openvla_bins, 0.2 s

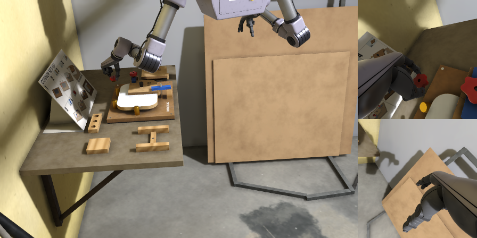R 396 -508 2195, 5 86 50, -46 -43 78, 96, tips 15 -12 123, 26 105 124, 5 106 126, -11 40 66, -27 38 59. L -354 -225 2012, 4 86 50, 87 21 -44, 20, tips 14 -23 124, 23 -70 125, 5 -45 63, -12 -43 55, -28 -40 51. Base. Camera 876, -5 -87 -50

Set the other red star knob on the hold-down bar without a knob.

128 128 128 128 128 128 255 128 128 128 128 128 128 128 128 128 128 128 128 128 128 128 139 121 123 126 88 104 13 128 128 128 128 128 128 128 128 128 128 128 128 128 128 128 128 128 128
